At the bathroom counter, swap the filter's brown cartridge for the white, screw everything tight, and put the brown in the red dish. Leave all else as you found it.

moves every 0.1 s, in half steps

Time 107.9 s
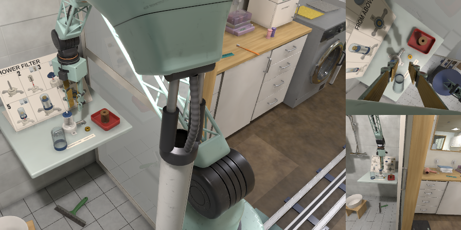C540 R406739543499600501589501454042e456567480

R561558498498582499500
R540572498498582499500
R523582499499582497500
R511584501499582497500
R503578499501582498500
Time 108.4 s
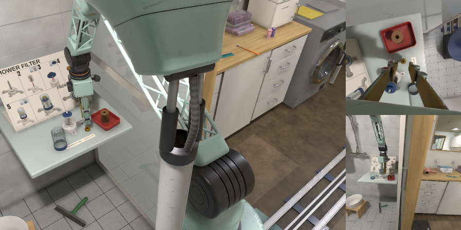C540 R414757542500600499539500408042e456577488

R500562500500584500500
R498540499502578501500
R500518500502548501500
hold
hold
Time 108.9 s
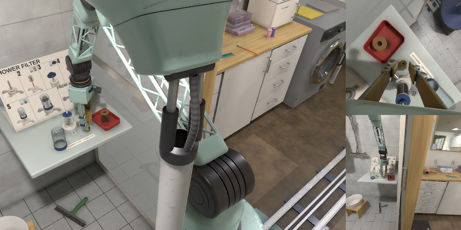C540 R414766542500600500487500401042e453584491

R500500500
R500502500500500500500
hold
hold
hold
R500514500
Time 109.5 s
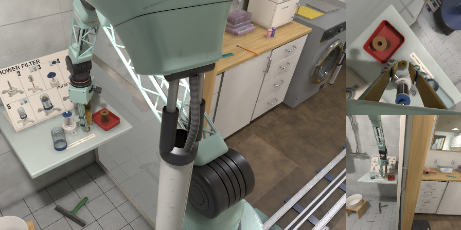C540 R414767542500600500487500401042e453584491

R502528501
R502530501
R501520498500500500479
R501508498
R500504500
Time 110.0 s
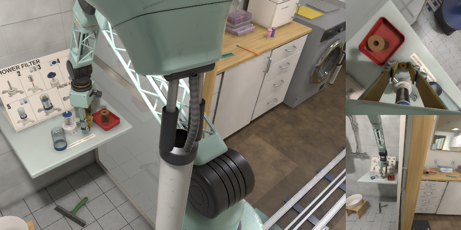C540 R414772542500600500487500401039e452588493

hold
hold
hold
R500496500500494500500
R500478500500466500496
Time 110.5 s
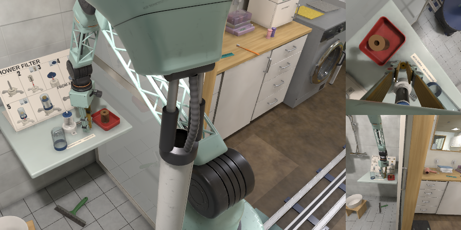C540 R414772542500600500491500400024e452588493

R500456500500436500500
R500436500500420500500
R500428500500418500500
R497424501500420500500
R493424500498420499500
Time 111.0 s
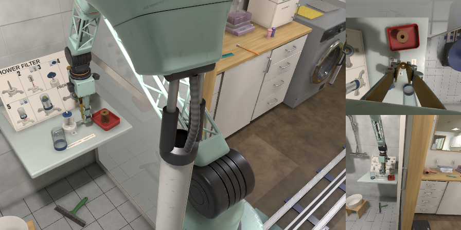C540 R414756542499600501554501416023e456575487

R481428501499418497500
R468430500499416497500
R452442500499414497500
R436458503498414499500
R426478501498414499500
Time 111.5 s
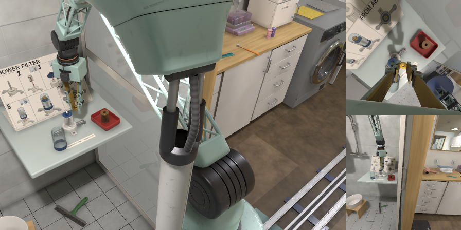C540 R402739542501600500599499487023e455568480

R423494502500414500500
R442510501501416503500
R469524501501418503500
R490524501501440505500
R498512499500474504500
